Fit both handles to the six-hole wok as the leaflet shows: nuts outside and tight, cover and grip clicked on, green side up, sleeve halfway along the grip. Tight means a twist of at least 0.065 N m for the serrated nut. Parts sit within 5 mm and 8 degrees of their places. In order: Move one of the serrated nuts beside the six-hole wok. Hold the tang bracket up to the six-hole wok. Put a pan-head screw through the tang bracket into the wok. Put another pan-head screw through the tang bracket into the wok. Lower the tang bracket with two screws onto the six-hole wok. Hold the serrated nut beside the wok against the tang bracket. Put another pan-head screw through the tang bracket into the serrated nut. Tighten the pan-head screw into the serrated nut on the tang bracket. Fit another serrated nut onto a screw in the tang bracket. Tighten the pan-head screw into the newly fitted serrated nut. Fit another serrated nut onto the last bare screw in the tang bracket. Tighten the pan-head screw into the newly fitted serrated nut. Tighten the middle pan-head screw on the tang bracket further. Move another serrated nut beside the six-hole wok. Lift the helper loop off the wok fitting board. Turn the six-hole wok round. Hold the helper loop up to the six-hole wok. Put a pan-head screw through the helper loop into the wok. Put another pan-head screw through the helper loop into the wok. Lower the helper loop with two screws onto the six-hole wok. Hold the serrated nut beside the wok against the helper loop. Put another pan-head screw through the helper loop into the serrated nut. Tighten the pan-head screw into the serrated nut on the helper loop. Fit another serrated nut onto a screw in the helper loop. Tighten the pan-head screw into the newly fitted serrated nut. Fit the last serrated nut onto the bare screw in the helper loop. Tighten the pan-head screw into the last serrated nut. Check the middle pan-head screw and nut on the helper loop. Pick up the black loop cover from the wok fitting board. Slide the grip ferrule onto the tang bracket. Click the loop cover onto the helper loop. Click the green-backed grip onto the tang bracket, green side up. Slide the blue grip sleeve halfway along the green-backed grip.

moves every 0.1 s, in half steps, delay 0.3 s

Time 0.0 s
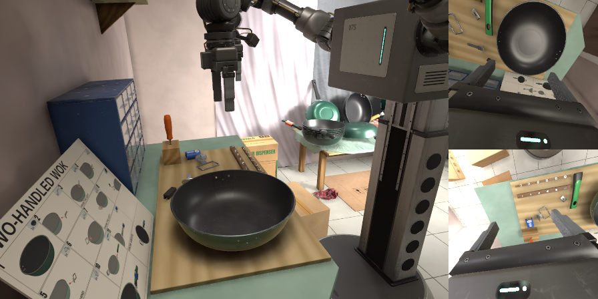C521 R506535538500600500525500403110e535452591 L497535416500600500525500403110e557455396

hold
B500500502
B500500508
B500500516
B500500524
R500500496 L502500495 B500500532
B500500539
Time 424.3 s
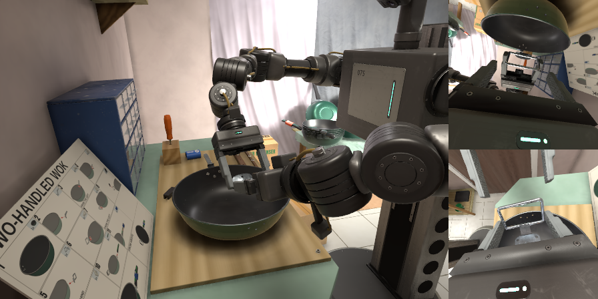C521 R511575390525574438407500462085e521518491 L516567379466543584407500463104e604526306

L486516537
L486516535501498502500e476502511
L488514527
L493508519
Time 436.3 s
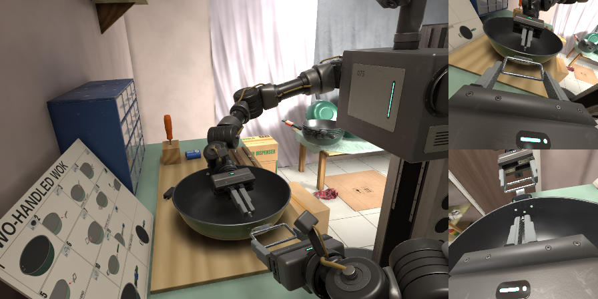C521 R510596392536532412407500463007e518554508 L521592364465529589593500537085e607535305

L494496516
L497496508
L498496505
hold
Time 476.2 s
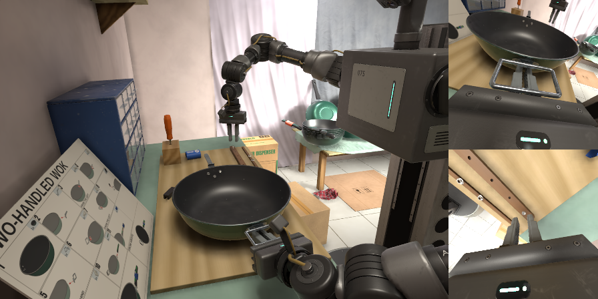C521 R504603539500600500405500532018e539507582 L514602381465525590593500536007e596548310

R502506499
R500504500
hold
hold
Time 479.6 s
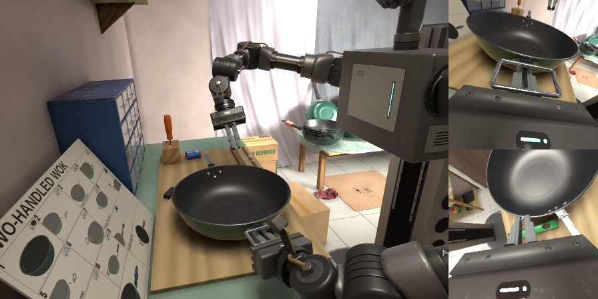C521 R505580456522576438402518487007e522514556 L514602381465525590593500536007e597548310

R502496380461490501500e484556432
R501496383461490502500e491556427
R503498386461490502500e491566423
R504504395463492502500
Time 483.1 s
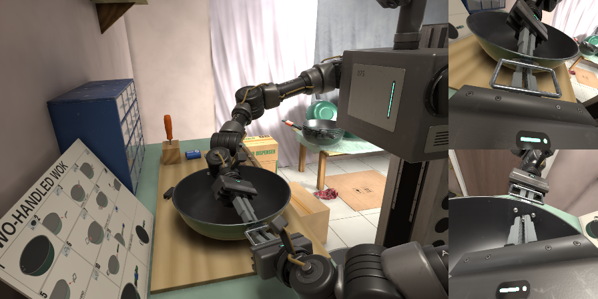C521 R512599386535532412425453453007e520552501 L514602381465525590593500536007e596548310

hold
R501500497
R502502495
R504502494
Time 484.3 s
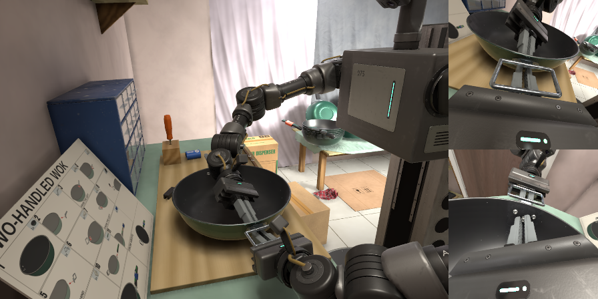C521 R512599384535532412425453453007e520553500 L514602380465525590593500536007e597548310

hold
hold
R501502502500500500500
hold
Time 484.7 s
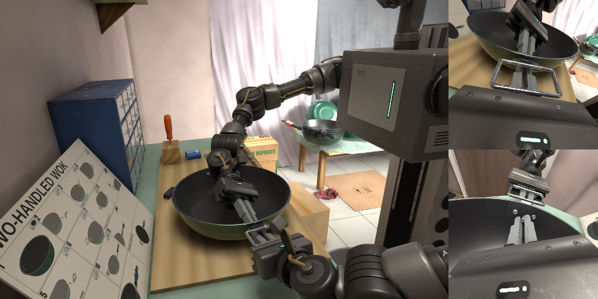C521 R512599384535532412425453453007e520553500 L514602380465525590593500536007e597548310

R502502499
hold
R501502497
hold
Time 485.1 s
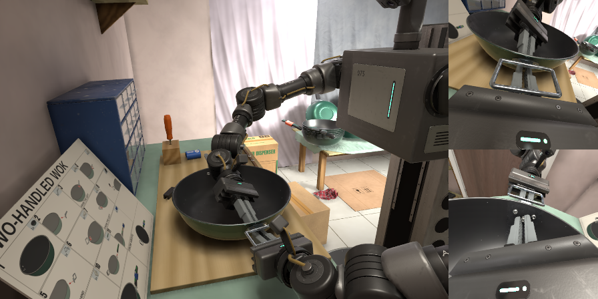C521 R512599384535531412425452454007e520553500 L514602381465525590593500536007e597548310

hold
hold
R500502500
R498500501
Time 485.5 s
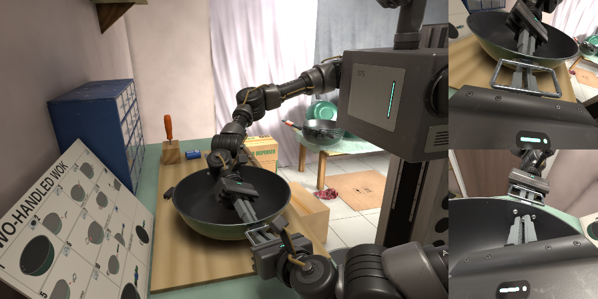C521 R512599384535531412425452454007e520553500 L514602380465525590593500536007e597548310

hold
hold
hold
R501502497
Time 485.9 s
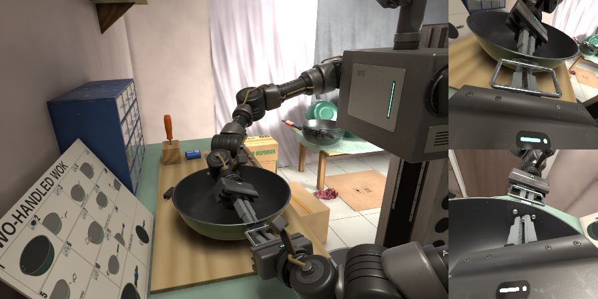C521 R512599384535531412425453454007e520553500 L514602381465525590593500536007e597548310

hold
hold
hold
R503500501
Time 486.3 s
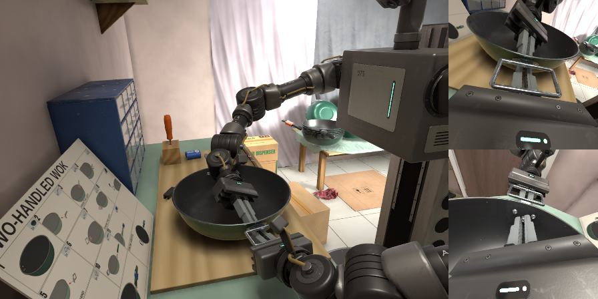C521 R512599384535531412425453454007e520553500 L514602381465525590593500536007e597548310

R503500503
hold
hold
hold
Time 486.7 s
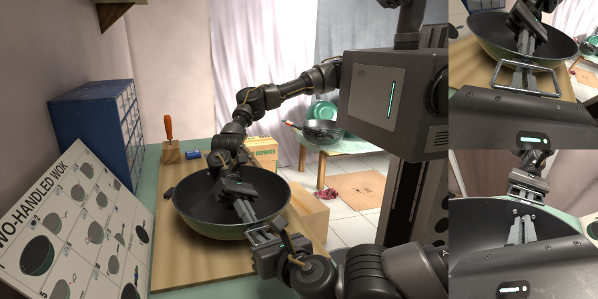C521 R512599384535531412425452454007e520553500 L514602381465525590593500536007e597548310

hold
R502502499
hold
R503502497
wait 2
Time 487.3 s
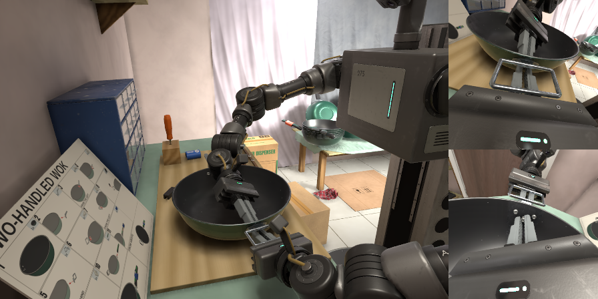C521 R512599385535531412425452454007e520553500 L514602381465525590593500536007e596548310

hold
hold
hold
hold
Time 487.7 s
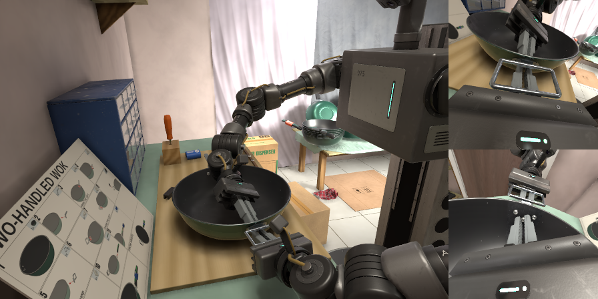C521 R513599384535531412425452454007e520553500 L514602381465525590593500536007e597548310

R500500500
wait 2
R500500500487490530500
R500500500476478562500
R500500500470472578500
R500500500468472579500
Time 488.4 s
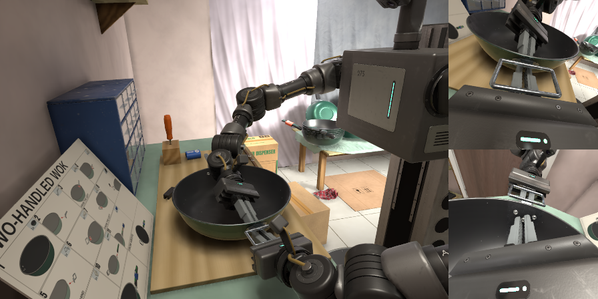C521 R513599384535531412426451454007e520553500 L514602381465525590593500536007e597548310

R500500500468472579500
R501500502470474573500e502474479
R501500502481482549500
hold
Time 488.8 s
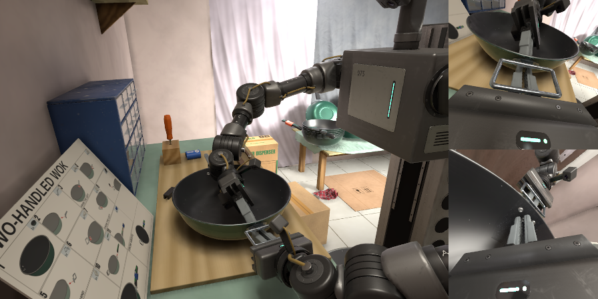C521 R513599384534531412472413458007e520550498 L514602381465525590593500536007e597548310

hold
hold
R500500500516514459500
R500500500532528421500
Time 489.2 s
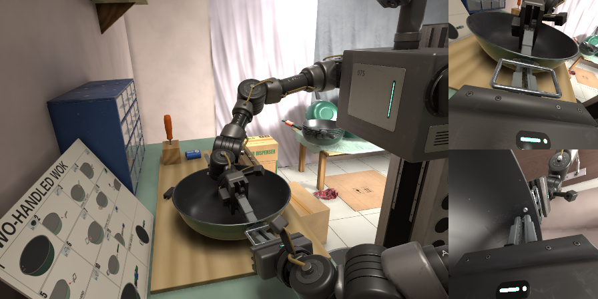C521 R513599384534532412502406467007e520546496 L514602381465525590593500536007e596548310

R500500500541534402500
R500500500542536399500
R500500500541536402500
R501500502541536402500
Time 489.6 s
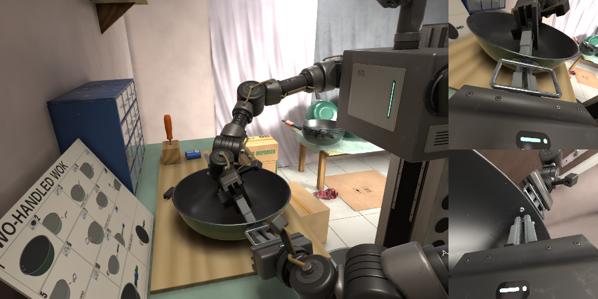C521 R512599384535532412466417457007e520548497 L514602381465525590593500536007e596548310

R501500502540536400500
R500500500540536400500 L500502500500500500500
R500500500540536400500
R500498500541536402500
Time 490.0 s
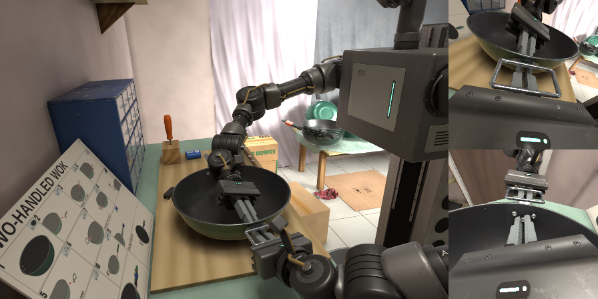C521 R513600384535532412418466455007e520552499 L514602381465524590593500536007e596548310

R500498500540536400500
R500498500540536400500
R500498500540536400500
R500498500541536402500
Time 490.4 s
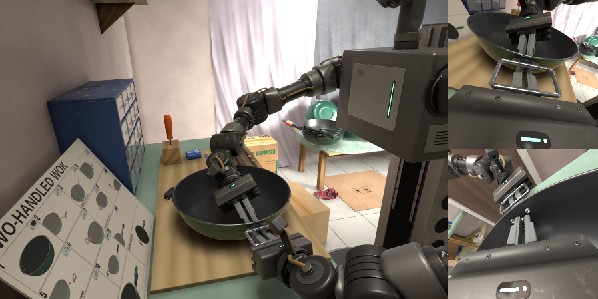C521 R513600384535532412414548484007e521558500 L514602381465524591593500536007e596549311

R500500500541536402500
R500500500537534408500
R500500500524522438500
hold
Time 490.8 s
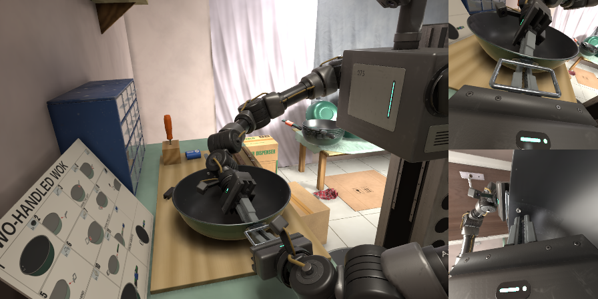C521 R513600384534532412467592521007e523563499 L514602381465524590593500536007e596549310

hold
hold
R499498503
R498498505
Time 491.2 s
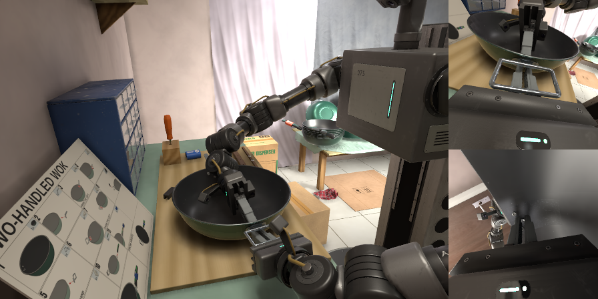C521 R513599384534532412505593535007e525565498 L514602381465524590593500536007e596548310

hold
R498498505
hold
hold
